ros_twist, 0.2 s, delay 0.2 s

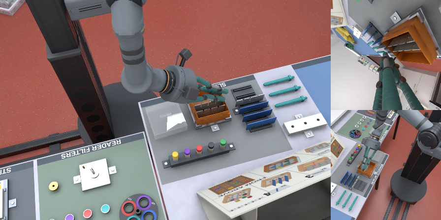R 346 -393 88, 80 1 -60, -60 0 -80, 14. Camera 88 -939 924, 8 54 -84, 97 -24 -6

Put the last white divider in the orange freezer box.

twist: {linear: {x: 0.043, y: -0.006, z: -0.003}, angular: {x: 0.00, y: 0.00, z: 0.00}}
gripper: {position: 0.014}
